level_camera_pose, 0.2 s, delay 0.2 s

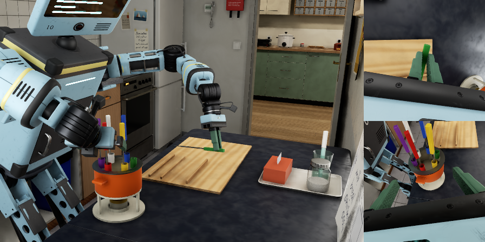R -207 339 954, 6 51 86, 100 0 -7, 110. L 142 467 1327, 16 92 -37, -57 -22 -79, 11. Base. Camera 1369, 1 27 96, 100 -2 0
R448585489506551586600500493110 L536617582516592463443478421011 B500500500

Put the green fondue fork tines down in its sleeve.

R448585489506552586600500494110 L522598564509574433424462447006
